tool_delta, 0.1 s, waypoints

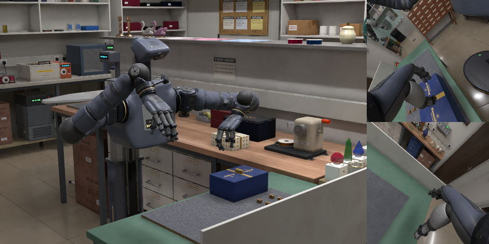R -72 381 1619, 0 100 0, 67 0 -74, 96, tips 15 -12 123, 21 106 124, 4 106 125, -13 107 122, -28 104 102. L 177 536 2047, 3 100 -4, 75 1 66, 45, tips 15 -16 125, 24 -76 125, 7 -77 125, -10 -40 66, -21 -39 59. Base. Camera 737, 0 21 98, 100 1 0

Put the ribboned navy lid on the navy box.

done
